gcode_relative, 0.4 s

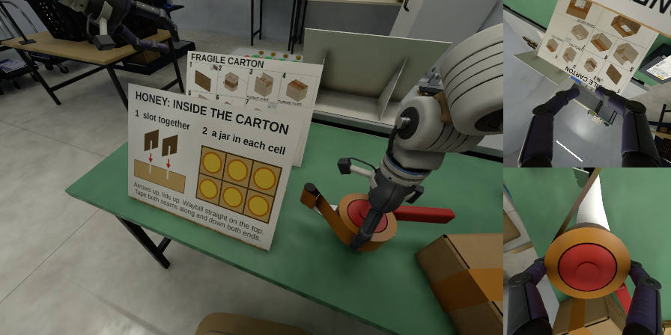R 362 -178 102, 0 -1 -100, 91 -41 0, 99, tips 0 -58 146, 0 58 147. L 596 278 346, 62 -49 -61, 9 82 -56, 24, tips 0 21 146, 0 -20 146. Base. Camera 116 14 485, 68 11 -72, 16 -99 0

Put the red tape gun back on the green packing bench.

T1 G91 G1 X-0.1 Y-0.1 Z-57.6 A0.2 B0.2 C0.1 S84.4
T1 M100 (thumb) 0.0 -3.5 0.5
T1 M100 (index) 0.0 5.3 1.7
T2 G91 G1 X46.6 Y94.3 Z-8.8 A-14.4 B-1.9 C15.2 S23.9
